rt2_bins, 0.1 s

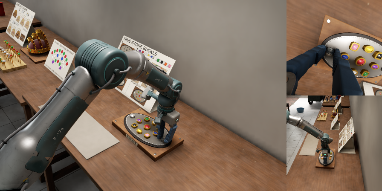R 672 -74 55, 0 1 -100, 15 99 1, 26. Base. Camera -77 -452 785, 71 46 -54, 58 -81 7

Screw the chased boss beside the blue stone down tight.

0 126 127 128 128 128 169 182 128 128 128
